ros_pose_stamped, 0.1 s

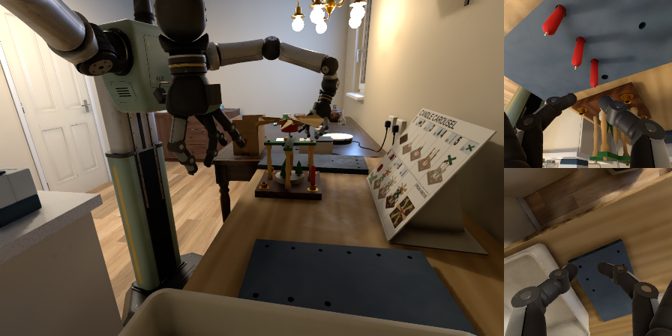R 522 -383 241, 0 1 -100, 10 99 1, 23, tips 0 -21 145, 23 102 129, 0 19 147, -23 102 129. L 558 384 141, -21 -38 -90, 89 -45 -2, 26, tips 0 22 145, 23 -102 129, 0 -21 147, -23 -103 129. Base. Camera 802 -737 371, -42 85 -32, 90 43 -5
right_pose: {position: {x: 0.5219, y: -0.3829, z: 0.2411}, orientation: {x: -0.051, y: -0.999, z: -0.007, w: 0.000}}
right_gripper: {position: 0.0227}
right_thumb: {thumb_x: 0.0000, thumb_y: -0.0213, thumb_z: 0.1452}
right_index: {index_x: 0.0230, index_y: 0.1023, index_z: 0.1294}
right_middle: {middle_x: 0.0000, middle_y: 0.0191, middle_z: 0.1465}
right_ring: {ring_x: -0.0230, ring_y: 0.1023, ring_z: 0.1294}
left_pose: {position: {x: 0.5582, y: 0.3840, z: 0.1406}, orientation: {x: 0.828, y: 0.515, z: -0.196, w: 0.108}}
left_gripper: {position: 0.0261}
left_thumb: {thumb_x: 0.0000, thumb_y: 0.0223, thumb_z: 0.1453}
left_index: {index_x: 0.0230, index_y: -0.1023, index_z: 0.1294}
left_middle: {middle_x: 0.0000, middle_y: -0.0215, middle_z: 0.1472}
left_ring: {ring_x: -0.0230, ring_y: -0.1026, ring_z: 0.1290}
base: {forward: 0.0000, left: 0.0000, turn_left: 0.000}

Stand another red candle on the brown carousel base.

right_pose: {position: {x: 0.5221, y: -0.3831, z: 0.2409}, orientation: {x: -0.051, y: -0.999, z: -0.008, w: 0.001}}
right_gripper: {position: 0.0226}
right_thumb: {thumb_x: 0.0000, thumb_y: -0.0211, thumb_z: 0.1458}
right_index: {index_x: 0.0230, index_y: 0.1029, index_z: 0.1295}
right_middle: {middle_x: 0.0000, middle_y: 0.0186, middle_z: 0.1469}
right_ring: {ring_x: -0.0230, ring_y: 0.1030, ring_z: 0.1295}
left_pose: {position: {x: 0.5612, y: 0.3765, z: 0.1262}, orientation: {x: 0.800, y: 0.531, z: -0.240, w: 0.144}}
left_gripper: {position: 0.0266}
left_thumb: {thumb_x: 0.0000, thumb_y: 0.0224, thumb_z: 0.1453}
left_middle: {middle_x: 0.0000, middle_y: -0.0216, middle_z: 0.1471}
left_ring: {ring_x: -0.0230, ring_y: -0.1025, ring_z: 0.1291}
base: {forward: 0.0002, left: -0.0001, turn_left: 0.000}
